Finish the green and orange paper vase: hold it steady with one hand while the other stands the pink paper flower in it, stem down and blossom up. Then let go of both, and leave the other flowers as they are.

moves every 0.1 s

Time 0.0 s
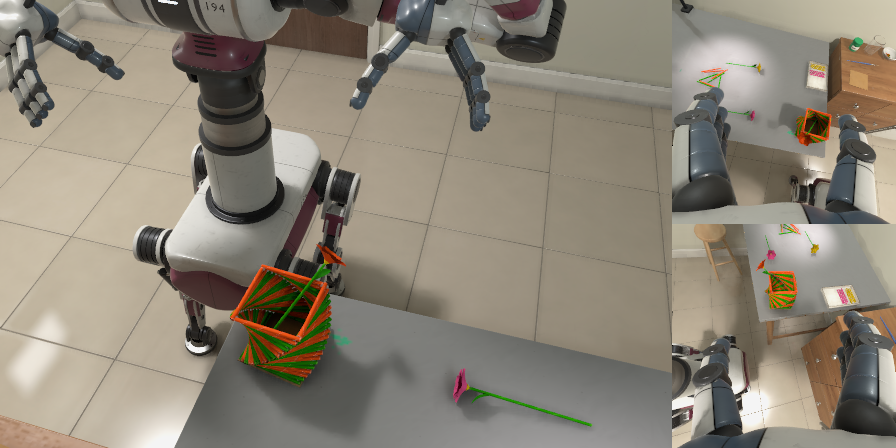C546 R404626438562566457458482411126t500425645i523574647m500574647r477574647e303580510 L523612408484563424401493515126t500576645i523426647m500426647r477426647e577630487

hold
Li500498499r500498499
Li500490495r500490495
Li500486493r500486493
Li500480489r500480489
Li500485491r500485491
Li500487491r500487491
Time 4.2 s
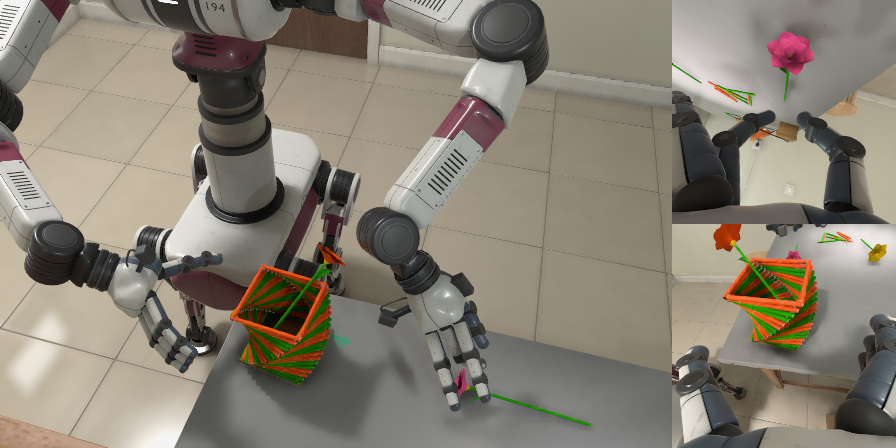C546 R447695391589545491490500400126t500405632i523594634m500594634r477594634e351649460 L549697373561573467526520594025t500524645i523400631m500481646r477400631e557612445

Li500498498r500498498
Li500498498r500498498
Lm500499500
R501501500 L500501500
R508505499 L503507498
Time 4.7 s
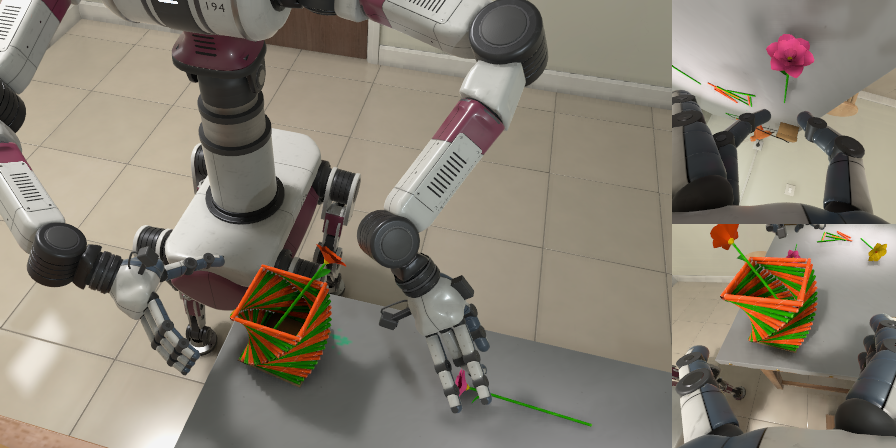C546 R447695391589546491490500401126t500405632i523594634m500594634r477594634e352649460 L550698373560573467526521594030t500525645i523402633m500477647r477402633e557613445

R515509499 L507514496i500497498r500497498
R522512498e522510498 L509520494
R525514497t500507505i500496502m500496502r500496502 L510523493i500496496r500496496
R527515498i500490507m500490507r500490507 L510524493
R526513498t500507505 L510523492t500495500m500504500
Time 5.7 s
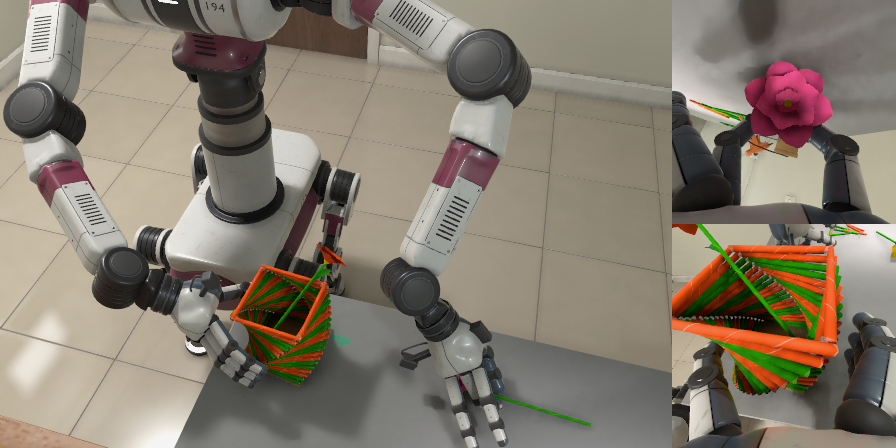C546 R468707389589545491490500400126t500420642i523580642m500580642r477580642e376655459 L558716367560573467526521594009t500515644i523398630m500488644r477398630e550620438

Rt500501501i500499501m500499501r500499501 Lt500491497i500504503m500513496r500504504
R500500500t500515506i500493503m500493503r500493503 Lt500505502i500499499m500493503r500499499
Rt500502501i500499500m500499500r500499500 Lt500505502i500498498
Rt500499500i500500501m500500501r500500501 Lt500501502i500496496m500497503
Rt500493497i500497502m500497502r500497502 Lt500497501
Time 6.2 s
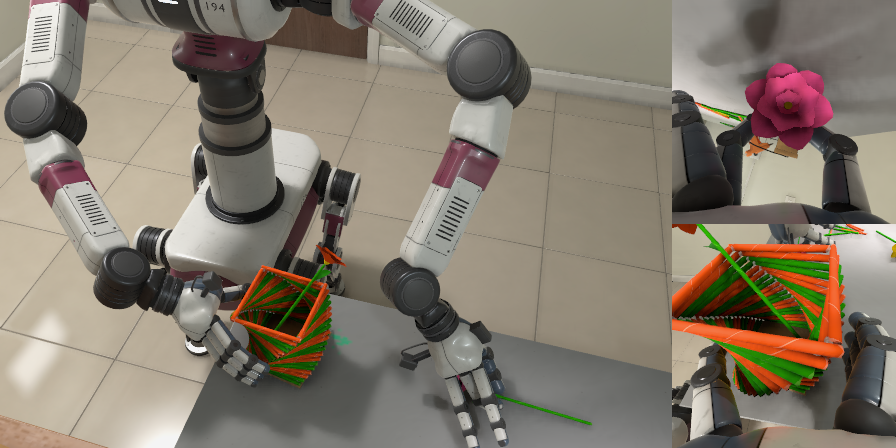C546 R468707389589546491490500401126t500422643i523579644m500579644r477579644e377655459 L558716367560573467526521594012t500516645i523401632m500486646r477400631e550620438

Rt500498499i500493503m500493503r500493503 Li500497497
Rt500502501i500491503m500491503r500491503 Lt500495500m500505500
Rt500506502i500497501m500497501r500497501 Lt500495500m500505500
Rt500504502i500498501m500499501r500499501 Lt500495500m500505500
Rt500504502i500498501m500499501r500499501 Lt500495500m500505500
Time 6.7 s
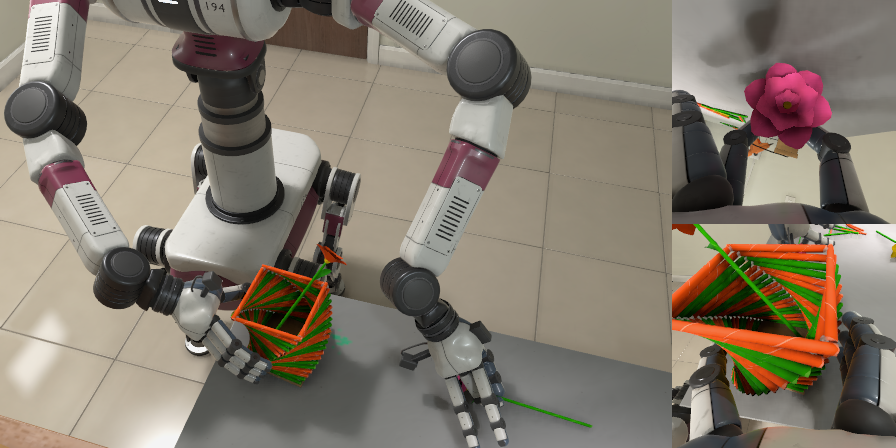C546 R468707389589546491490500401126t500424644i523572647m500572647r477572647e376655459 L558716367560573467526521594002t500511645i523401632m500491647r477400631e550620438

Rt500504503i500495501m500496501r500496501 Lt500498499i500497497m500505498r500498498
Rt500505502 Lt500497498i500500499m500507496r500501501
Li500502502r500503503
Ri500497501 Lt500494498i500502502m500509497r500504503
Li500502501m500508498r500504503
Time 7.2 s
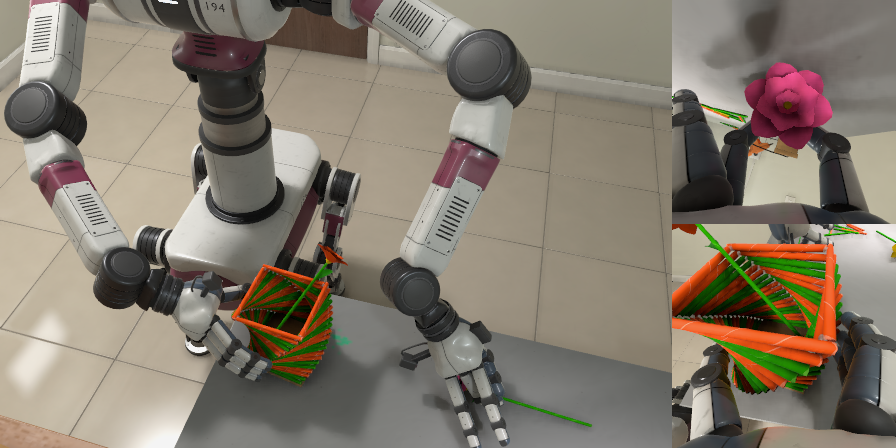C546 R468707389589546491490500401125t500426645i523571647m500569648r477567648e376655459 L558716367560573467526521594000t500510645i523404635m500492647r477404635e550620438

Rt500502501i500497501m500499500
Rt500500501i500498500m500500499r500501499 Lt500494498i500501501m500508497r500504503
L501495500i500505503r500505503
L500489500e506497505
Rt500501500m500501500 L499479500i500503502r500503502e509494508
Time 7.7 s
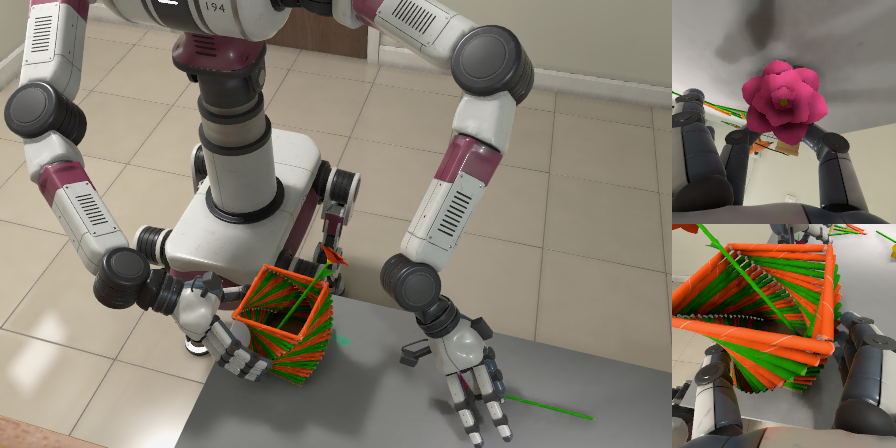C546 R468707389589546491490500401126t500425646i523570646m500568647r477568647e376655459 L558713367560573467526521594000t500510645i523410639m500492647r477410639e551619439

L498471500i500503502r500504502
L492462501500499502500
L485457503500497503500
Rr500501500 L479454503499494505500
L476455504498492507500
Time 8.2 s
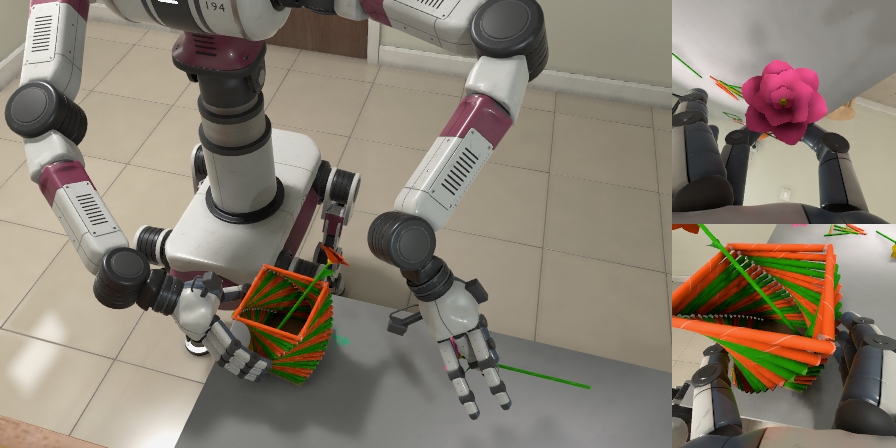C546 R468707389589545491490500401126t500425645i523570646m500569647r477569647e377655459 L550691368557576469519524595000t500510645i523412640m500492647r477414640e557611445

L473457504497490510500
L470459505497489511500e501491502
L467461505497488512500
L465464506497487514500
L462467506497485516500
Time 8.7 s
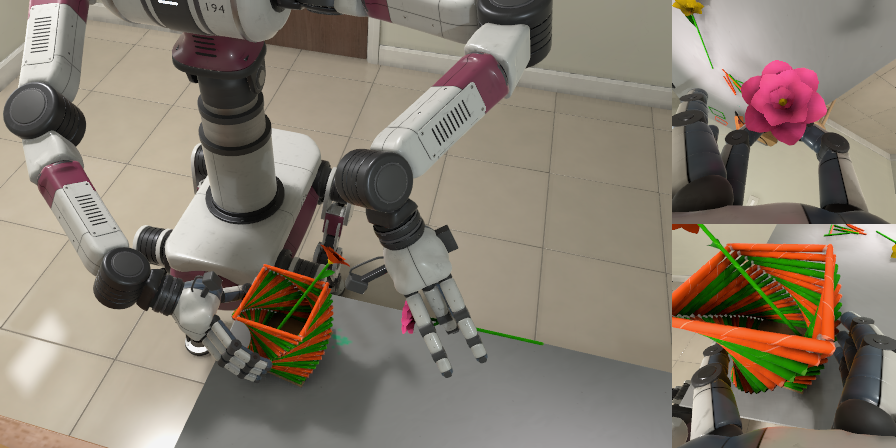C546 R468707389589546491490500401126t500425645i523570646m500569647r477569647e376655459 L533670372544586474493532594000t500510645i523412640m500492647r477414640e558605446

L460470507496484516500
L458473507496483517500
L456475507496483518500
L455478508495483519500
L454481508495482519500
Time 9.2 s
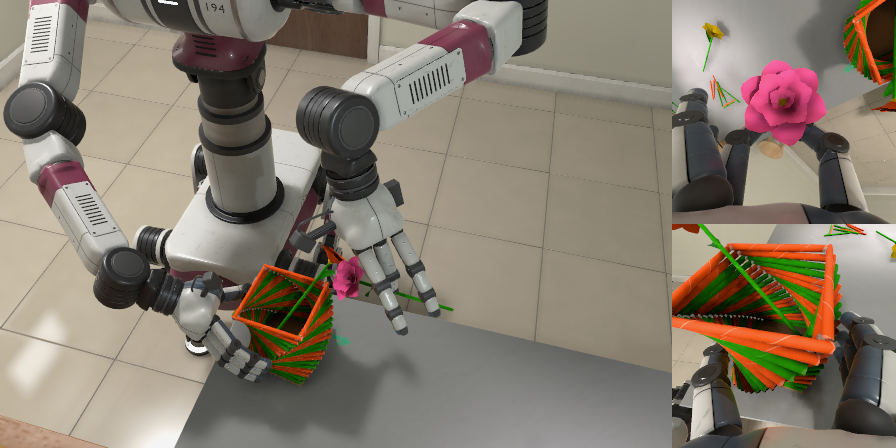C546 R468707389589546491490500401126t500425645i523570646m500569647r477569647e376655459 L509657376522595476454532583000t500510645i523412640m500492647r477413640e554600444

L453484509495482520500
L453487509495482520500
L453489509495482520500
L452491509495482520500e496502496
L451493509495482520500
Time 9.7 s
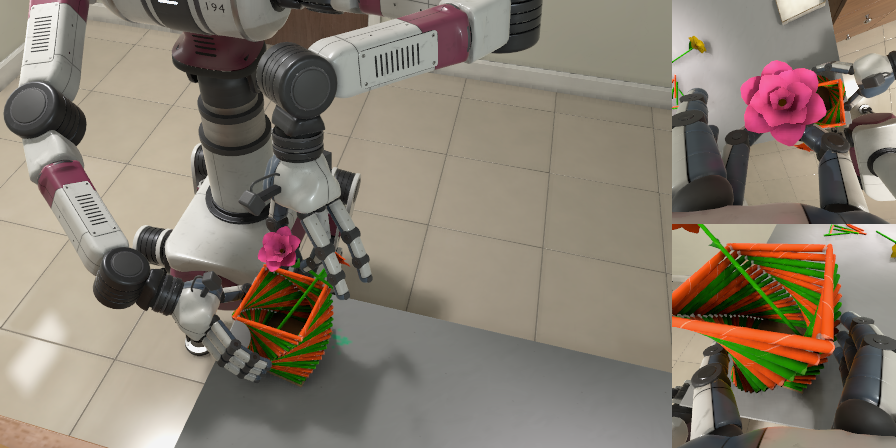C546 R468707389589546491490500401126t500425645i523570646m500569647r477569647e376655459 L483650380497595470420516558000t500510645i523412640m500492647r477413640e551598442

L452495509495483519500
L460496508497488514500
L470497506498493509500
L484499503
L495500501
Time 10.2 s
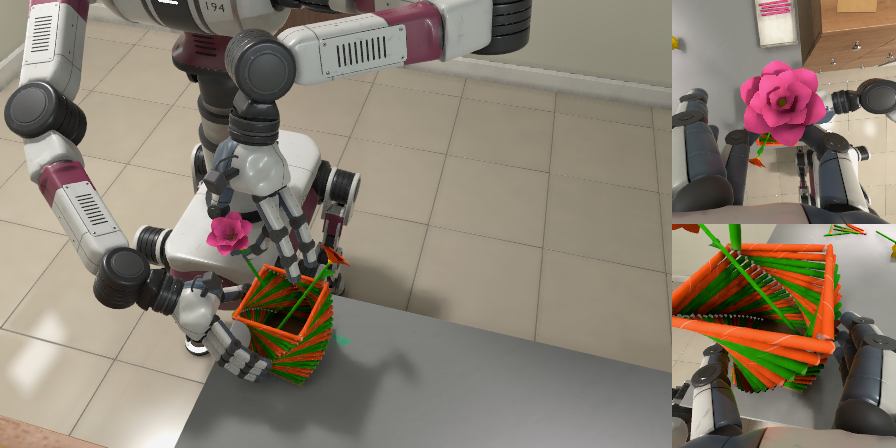C546 R468707389589546491490500401126t500425645i523570646m500569647r477569647e376655459 L467648383485592464410503544000t500510645i523412640m500492647r477413640e547596438

L500500500500500501500
L500500500
hold
L500501500
L501506502500502500500
L503514504499503500500
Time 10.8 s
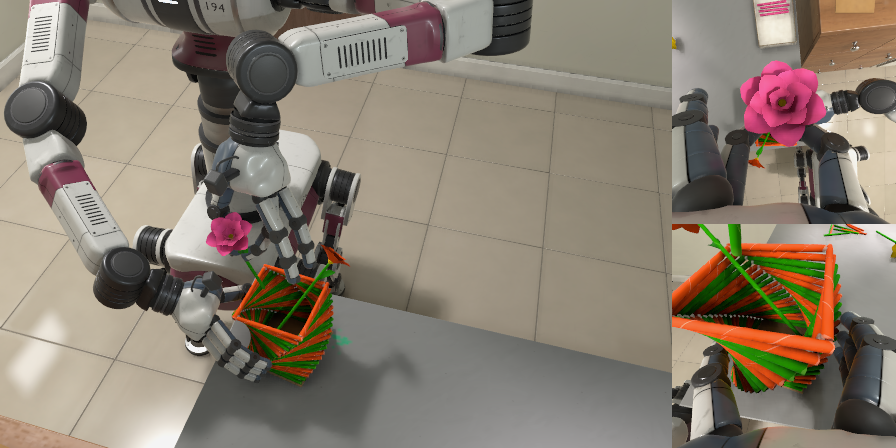C546 R468707389589546491490500401126t500425645i523570646m500569647r477569647e376655459 L467649383484592464411502545000t500510645i523412640m500492647r477413640e548597439

L505524507499505500500
L505532509499507500500
L506537511499506500500
L506539512499505500500
L506537511
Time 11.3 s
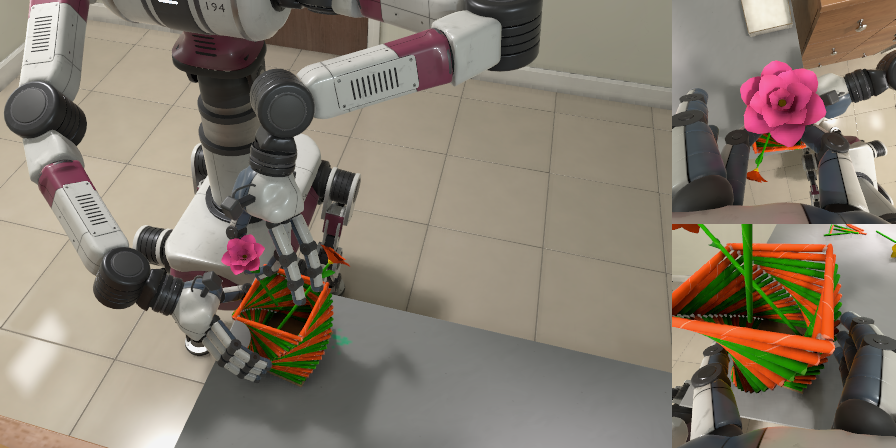C546 R468707389589546491490500401126t500425645i523570646m500569647r477569647e376655459 L469666388481591464416504554000t500510645i523412640m500492647r477413640e553604442

L505535510
L505531509t500495498m500509496
L504526508e504513502
L503520506
L503515505t500496499m500507497
